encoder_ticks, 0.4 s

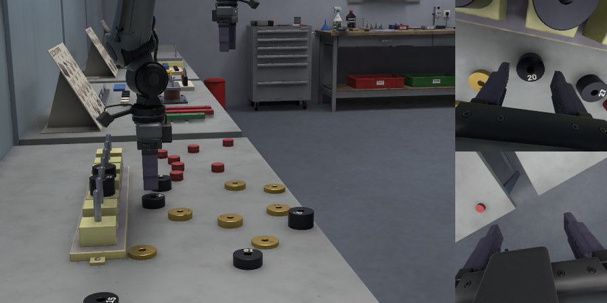R joints -24 117 -13 110 -46 12 117, 348 -535 272, 0 0 -100, 0 -100 0, 94. L joints 68 47 -116 103 -51 -23 -19, 350 259 57, 0 0 -100, 34 -94 0, 62. Torso joints 627. Base. Camera -71 1508 415, 20 -95 -22, -98 -20 -1
1777,3383,1901,3294,1527,2182,3381,94,2823,2583,730,3220,1465,1782,1831,62,627,0,0,2048

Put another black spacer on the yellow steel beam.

1777,3383,1901,3294,1527,2182,3380,94,2807,2578,726,3209,1482,1775,1821,62,627,0,0,2048
